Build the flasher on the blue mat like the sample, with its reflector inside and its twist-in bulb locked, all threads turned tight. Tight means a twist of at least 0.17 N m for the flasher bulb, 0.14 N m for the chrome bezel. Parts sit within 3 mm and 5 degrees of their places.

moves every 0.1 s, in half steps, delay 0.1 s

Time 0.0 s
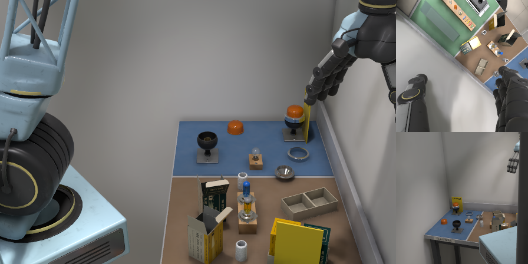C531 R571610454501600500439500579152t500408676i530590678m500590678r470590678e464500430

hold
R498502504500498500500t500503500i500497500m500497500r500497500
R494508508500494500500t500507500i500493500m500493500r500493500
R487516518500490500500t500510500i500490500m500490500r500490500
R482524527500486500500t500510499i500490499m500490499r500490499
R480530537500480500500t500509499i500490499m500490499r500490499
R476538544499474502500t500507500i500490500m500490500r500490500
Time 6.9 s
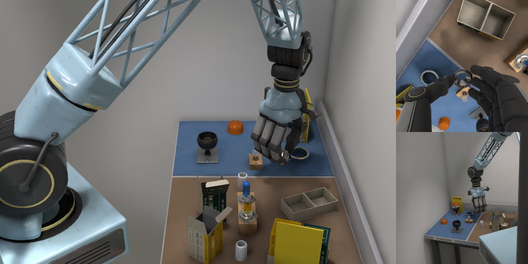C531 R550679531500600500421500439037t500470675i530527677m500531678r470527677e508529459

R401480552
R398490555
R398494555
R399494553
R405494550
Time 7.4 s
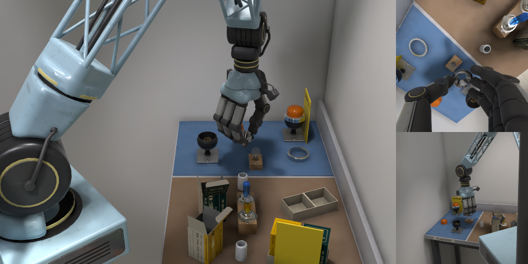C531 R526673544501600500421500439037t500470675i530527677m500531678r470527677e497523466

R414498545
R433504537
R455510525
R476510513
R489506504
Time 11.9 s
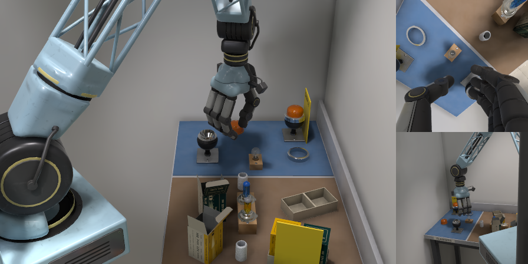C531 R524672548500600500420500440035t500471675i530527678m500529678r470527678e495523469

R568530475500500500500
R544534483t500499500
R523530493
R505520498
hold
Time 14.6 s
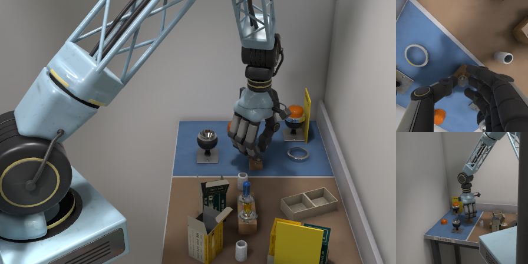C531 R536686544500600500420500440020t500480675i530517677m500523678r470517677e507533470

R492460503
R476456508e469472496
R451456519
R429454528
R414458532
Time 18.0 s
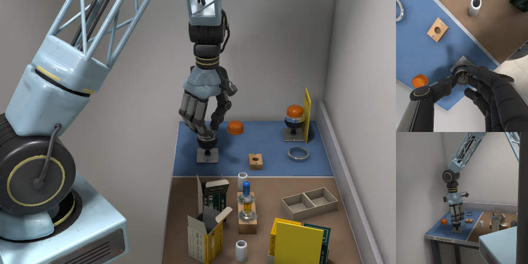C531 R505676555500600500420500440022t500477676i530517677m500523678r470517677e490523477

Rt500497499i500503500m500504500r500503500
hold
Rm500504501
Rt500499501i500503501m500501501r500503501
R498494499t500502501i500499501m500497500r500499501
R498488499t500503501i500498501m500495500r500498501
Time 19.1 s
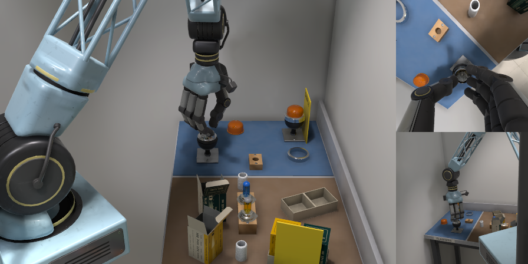C531 R504673555500600500420500440017t500480676i530516678m500520678r470516678e489521476

Rt500505500i500495500m500495500r500495500
Rt500505500i500495500m500494500r500495500
Rt500505500i500495500m500494500r500495500
Rt500505500i500496500m500494500r500496500
Rt500502500i500499500m500498500r500499500
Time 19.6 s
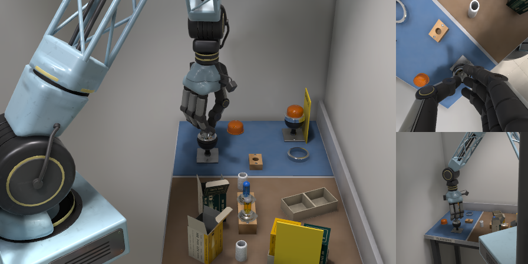C531 R504673555500600500420500440002t500487676i530509678m500512678r470509678e489521476

R500506500t500504498i500498499m500497498r500498499
R500512500500504500500
R500516500500520500500
R502518501501538498500
R500522500499552497500
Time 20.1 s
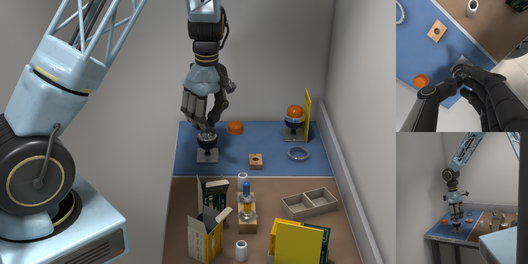C531 R504674555500600500417500444000t500491675i530506677m500513678r470506677e489521476

R500526500498558499500
R500528500499562502500
R498528499499562502500
R498530499500562500500
R496530498497560501500
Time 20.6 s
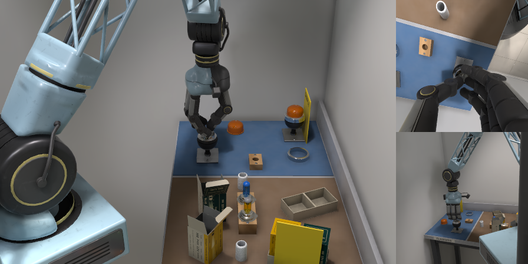C531 R505675555500600501401500489001t500492673i530506677m500516679r470506677e483520480

R496532498499560502500
R498532499499562502500
R496532498499562502500
R496532500499562502500
R496532500499562502500
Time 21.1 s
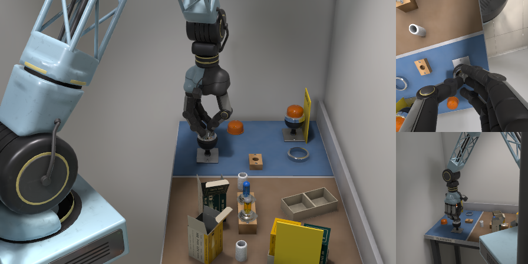C531 R505675555501600501408501540002t500491673i530506677m500517679r470506677e478519484

R496534500499562502500
R496534500499562502500
R494534499499562502500
R494532499499562502500
R492534498499562502500
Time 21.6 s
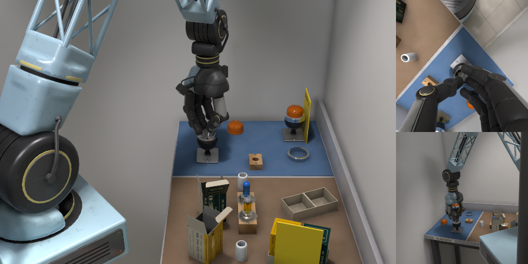C531 R505675555501600500440500580003t500491673i530506677m500517679r470506677e472518488

R492534498499552502500
R489532499499532502500
hold
hold
R489516499t500503500i500499499m500490497r500499499
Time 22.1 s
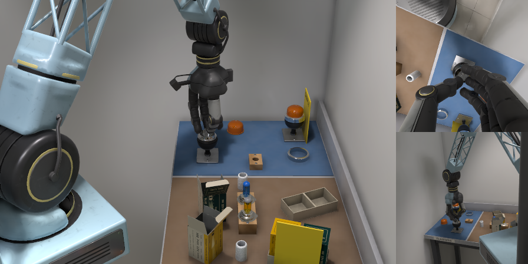C531 R506675555501600500471500596003t500491673i530506677m500517679r470506677e468518490

R492498503500500504500m500492498
R498482513500492504500t500501500i500499500m500497500r500499500
R509468527501480503500t500500499i500501501m500501500r500501501
R527476544501470503500i500502501m500505501r500502501
R537496556501464503500t500493501i500508501m500506500r500508501
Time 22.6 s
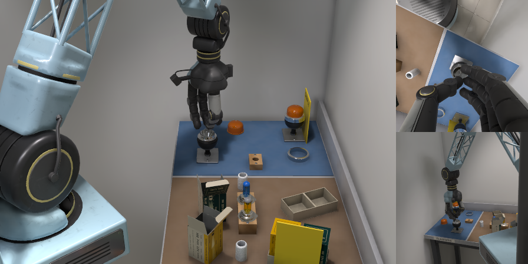C531 R506672557500600500464500593000t500491673i530505677m500514679r470505677e469517488

R541514562499460502500t500488502i500513500m500507499r500513500
R540518564500458500500t500485502i500515500m500508499r500515500
R537518565502460501500t500485502i500514501m500510500r500514501
R540522564503460499500t500486501i500513501m500510500r500513501
R540526564503460499500t500487501i500512500m500511500r500512500
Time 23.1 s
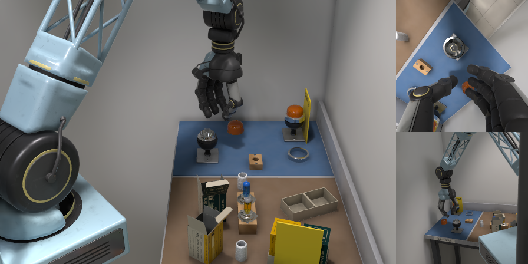C531 R515673572498600499436500577025t500476675i530521678m500525678r470521678e480527495

R537530562503460499500t500487501i500512500m500511500r500512500
R535536557502462501500t500489500i500510500m500509500r500510500
R528542547502464501500t500494500
R518540531503472499500m500501500
R506532516503480499500
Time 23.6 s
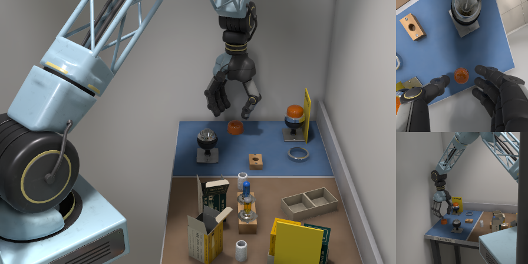C531 R525681587498600499414499551056t500460676i530537678m500539678r470537678e491541503

R500518504
R500508500501496498500
hold
hold
hold
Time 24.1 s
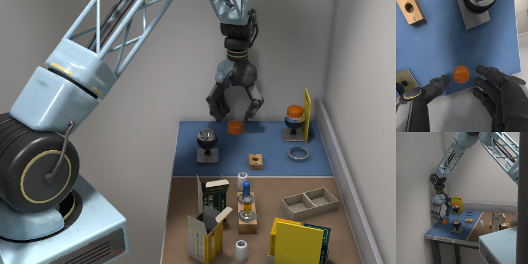C531 R525685589499600500409499542056t500459676i530538678m500539678r470538678e493544505

hold
hold
R502512501
R504524502
R504532502
R502530501t500502500i500498500m500498500r500498500
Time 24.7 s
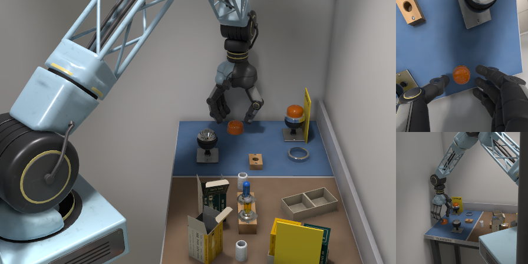C531 R526688589499600500409499543056t500459676i530538678m500539678r470538678e493545506

R498528499t500506500i500495500m500494500r500495500
R500524500t500509500i500491500m500491500r500491500
R500514500t500506500i500495500m500494500r500495500
Rt500506500i500495500m500494500r500495500
Rt500502500i500499500m500498500r500499500
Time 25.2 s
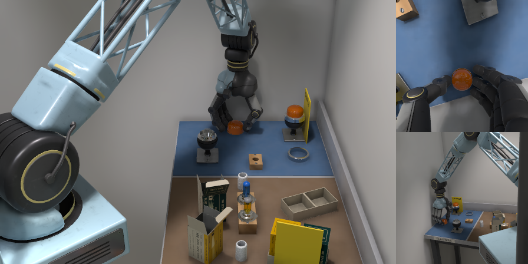C531 R526694589499600500409499543044t500465676i530531678m500533679r470531678e494549508

Rt500505499i500499500m500496499r500499500
Rt500507498i500498499m500494498r500498499
hold
Rt500508498i500497499m500493498r500497499
R500492500
R500478500m500492499
R495458493500502500500t500506498
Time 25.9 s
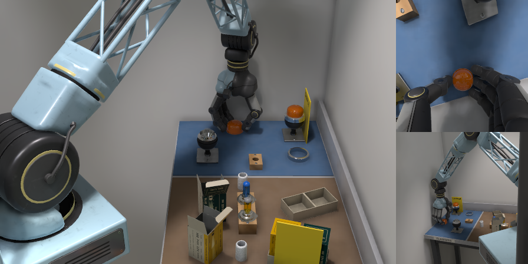C531 R526693589499600500409499543042t500468676i530527677m500534678r470527677e494549508

R489442481500506500500
R478434463500512500500
R467432444500516500500e456426457
R456438430500520500500
R450446420498520499500
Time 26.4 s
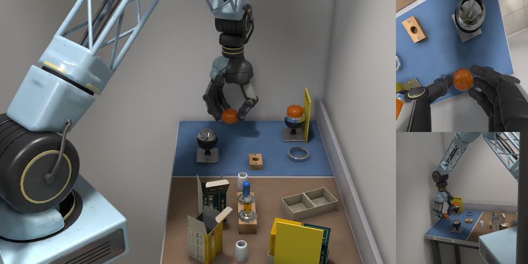C531 R521679581499600501413499550042t500469675i530527677m500535679r470527677e489537500

R449456417497520501500
R450460416497520501500t500504499m500490497
R452466424499520502500
R456476430499516502500
R468492447497512501500
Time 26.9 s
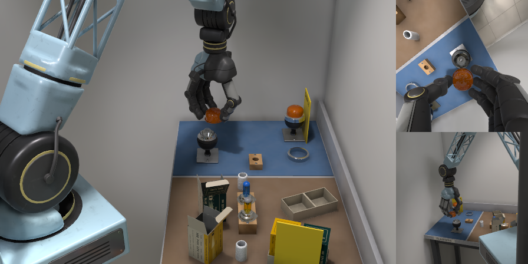C531 R508668561500600501424499564042t500468675i530527677m500534678r470527677e476519487

R479506465497508501500
R490512484
R496510494499502502500
hold
hold
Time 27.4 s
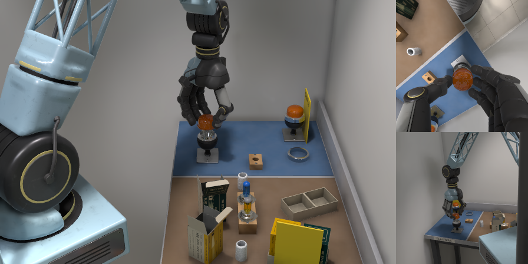C531 R504669555499600500427499568042t500468675i530527677m500534678r470527677e472516483

hold
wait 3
R501510498
R501520498
R499528497
R498528499501500498500
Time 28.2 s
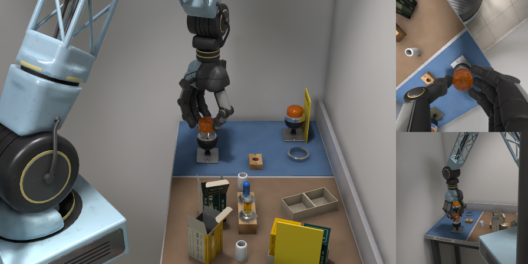C531 R505672555499600500427499568042t500468675i530527677m500534678r470527677e473516484

R498526499
R500520500
R501512498
hold
hold
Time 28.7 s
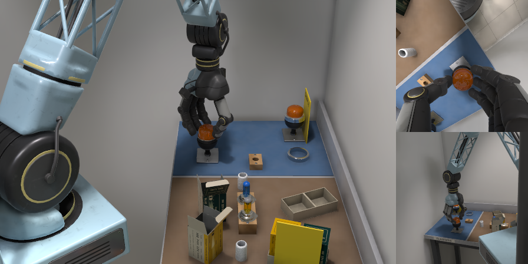C531 R505677555500600500427500568042t500468675i530527677m500534678r470527677e475519487

R500500500
hold
Rt500503499m500496499
R500500500500502500500t500501500m500500501
Rt500499500i500501500m500501500r500501500
hold
Rt500498500i500502500m500500499r500502500
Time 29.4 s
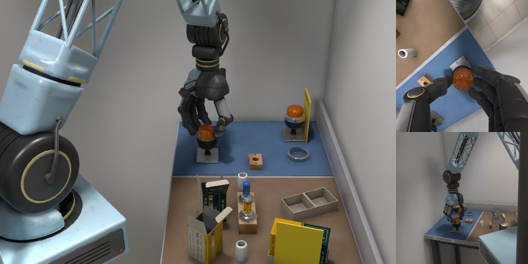C531 R505677555500600500428500569045t500467676i530527677m500535679r470527677e475519487

Ri500502500m500501500r500502500
Rt500495500i500504500m500504500r500504500
Rt500496500i500504500r500504500
Ri500505500m500502500r500505500
R500494500i500505501r500505501
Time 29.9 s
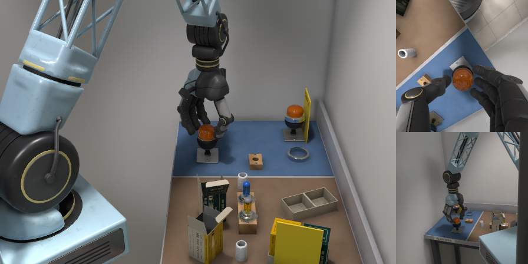C531 R505677555500600500428500569052t500463676i530532677m500539678r470532677e475519487

R500480500t500495500i500507501m500503500r500507501
R503460499t500492501i500509501m500507500r500509501
R512440499t500492500i500508500m500506500r500508500
R531438500m500503500
R568460497
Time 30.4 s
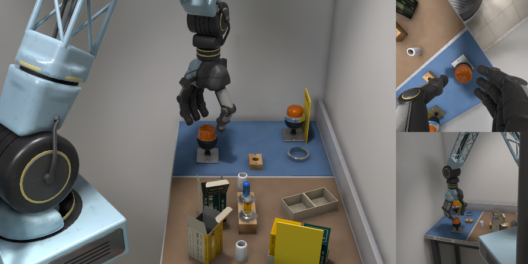C531 R506668555500600501427500569065t500456676i530542678m500544678r470542678e473516483

R597492496
R611518496
R611530496
R609532495
R609534495
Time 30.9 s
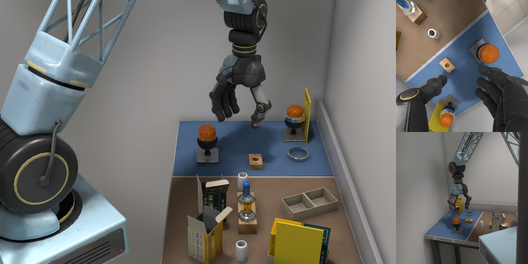C531 R530669554499600500427499569067t500454676i530544678m500544678r470544678e483520481

R609534495
R606536496
R605538495
R596544495
R578548495
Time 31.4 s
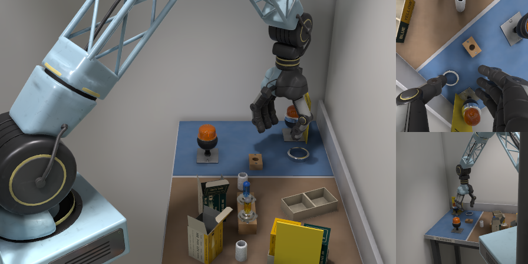C531 R557678552499600500428499569067t500454676i530544678m500544678r470544678e499533483

R555548498
R530540499
R512528499
R502514501
hold
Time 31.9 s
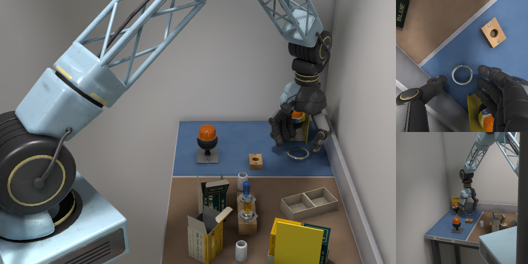C531 R567688552499600500428500569067t500454676i530544678m500544678r470544678e509543485

hold
hold
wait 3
R500510500
R500520500
R500528500e504514515
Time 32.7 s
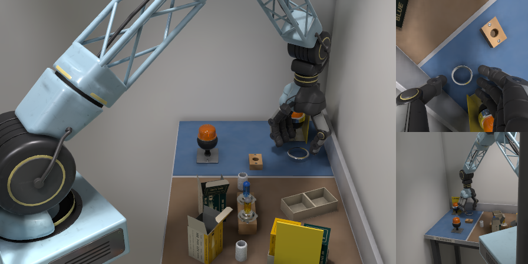C531 R567688552500600500428500569067t500454676i530544678m500544678r470544678e509543486

R502528501t500502500i500498500m500498500r500498500
R500524500t500505500i500495500m500494500r500495500
R501520498t500509500i500492500m500491500r500492500
R501512498t500511500i500490500m500489500r500490500
Rt500502500i500499500m500498500r500499500
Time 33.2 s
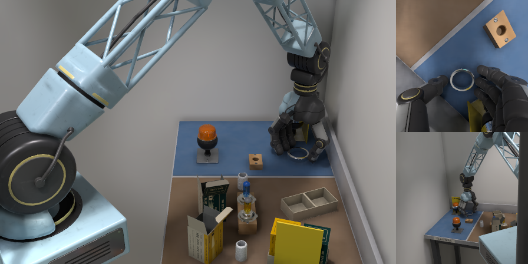C531 R567695552500600500427500569059t500458676i530540678m500539678r470540678e510547488

Rt500503499i500499499m500497499r500499499
Rt500504499
Rt500506499i500497500m500494499r500497500
Rt500505499
hold
R500502500
R500498500
R500486500t500505500m500492500r500499500
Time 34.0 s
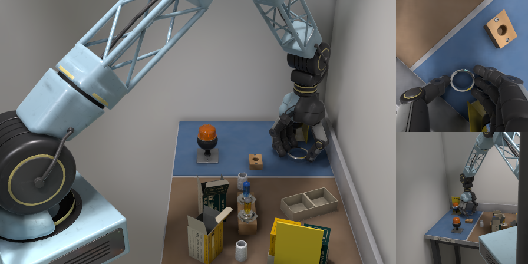C531 R567695552500600500427500569054t500462675i530533678m500539678r470534678e510547488

R498470499498498499500
R488452501500486500500
R472440502500470500500t500506499i500498500r500499500
R452434503500450500500
R428438503500432500500m500491498r500498500
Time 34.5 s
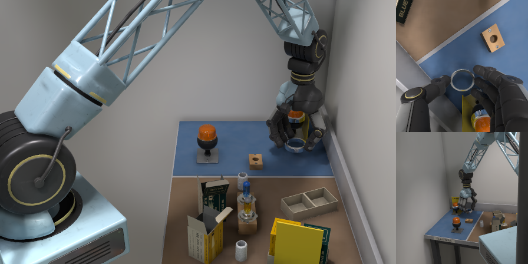C531 R563685552500600500419500559053t500462676i530533678m500539679r470533678e507542485

R409448505500420500500
R400458505499416502500
R397462506499414502500
R397466506499414502500
R398466504499416502500
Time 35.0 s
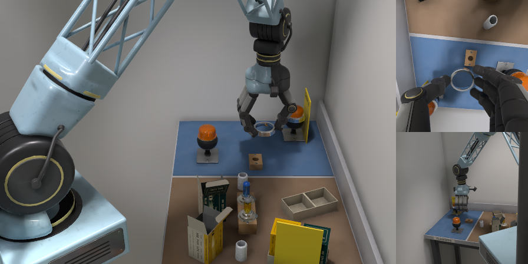C531 R540673553501600500400501492053t500462676i530532678m500538679r470531678e500529477

R398466504499416502500
R397466506499416502500
R400470505501418503500
R406482506501424503500
R420498504499436502500
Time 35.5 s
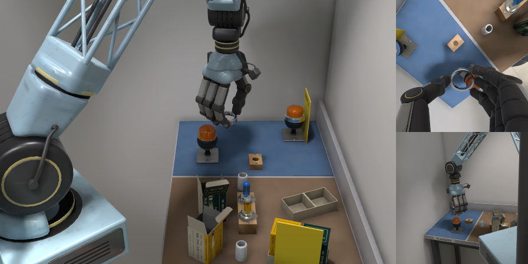C531 R515665555501600500431500428053t500462676i530532678m500538679r470531678e493521470

R443512503499452502500
R466522501499470502500
R487522498499486502500
hold
R500502500502500501500
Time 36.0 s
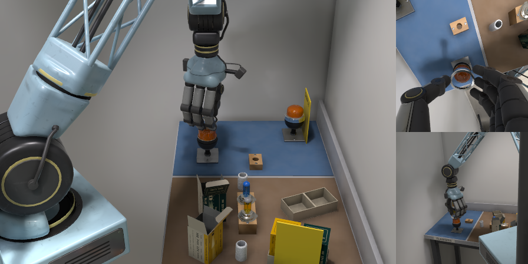C531 R504669555500600499456499410053t500462676i530532678m500538679r470531678e493521471

R500498500502500501500
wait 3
R500500500
hold
hold
R500510500
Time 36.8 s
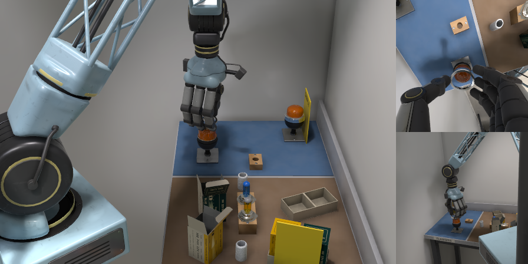C531 R504669555500600500456500410053t500462676i530532678m500538679r470531678e494522470

R500520500e499508515
R500528500e502510519
R500528500e504512515
R498528499e509512513
R500528500
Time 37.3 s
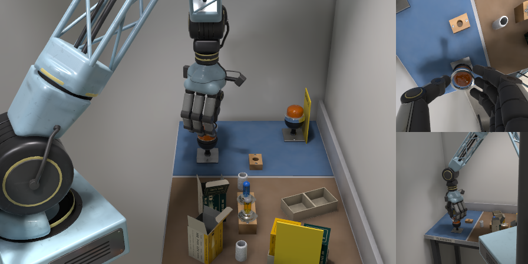C531 R504674555500600500457500410053t500462676i530532678m500538679r470531678e494524473

R500524500
R500520500
R501512498
R500504500
hold
hold
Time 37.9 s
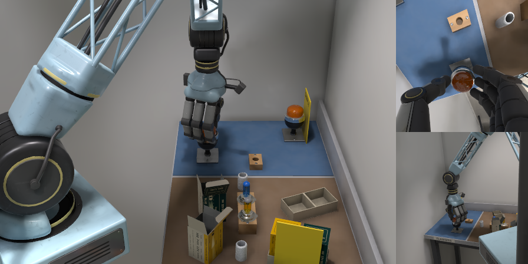C531 R504679555500600500456500410052t500463676i530532678m500538678r470531678e496526476

R500504500500528500500
R500504500500558500500
R500504500498588499500
R501504498498602499500
R501504498499610497500
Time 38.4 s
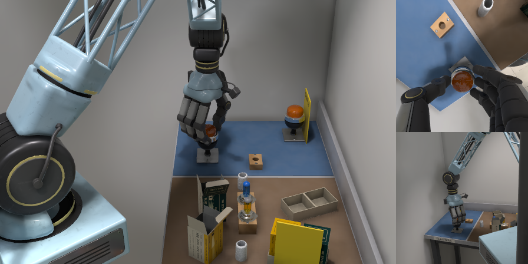C531 R504679555500600500423500436052t500463676i530532678m500538678r470531678e492524478

R501504498501612498500
R500504500500614500500
R501504498500614500500
R498504499498612499500
R498504499498612499500
